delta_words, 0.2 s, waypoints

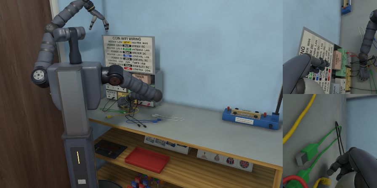R -187 821 1901, 2 72 69, -100 -1 3, 16, tips 15 25 124, 15 68 126, 7 44 74, -10 40 66, -21 39 60. L -313 149 1768, -17 97 15, -98 -15 -15, 96, tips 15 12 123, 21 -106 124, 4 -106 125, -13 -107 122, -28 -104 102. Base. Camera 1599, -1 35 94, 100 3 0

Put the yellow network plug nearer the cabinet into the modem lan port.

R down 3 tipaway 0 open 1t500500500i500500500m500500500l500500500 L right 0 tipaway 0t500500500i500500500m500500500 B500500500
